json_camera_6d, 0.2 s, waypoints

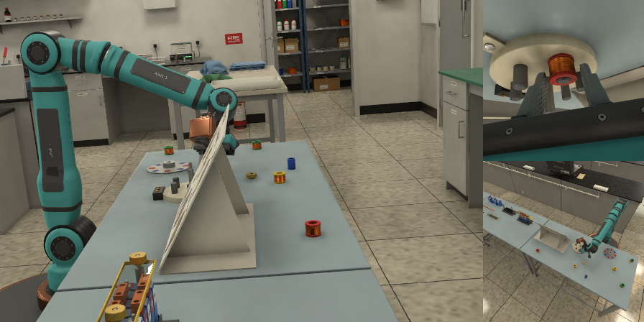R -92 43 1781, -17 93 -33, 92 2 -39, 44. Base. Camera 488, -8 -97 -23
{"arm": {"position": [-0.092, 0.043, 1.781], "rotation": [0.358, 0.367, 0.858, 0.919, 0.024, -0.394], "gripper": 0.044}, "base": [0.000, 0.000, 0.000]}

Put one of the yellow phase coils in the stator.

{"arm": {"position": [-0.083, 0.017, 1.777], "rotation": [0.368, 0.315, 0.875, 0.919, 0.022, -0.394], "gripper": 0.044}, "base": [0.000, 0.000, 0.000]}
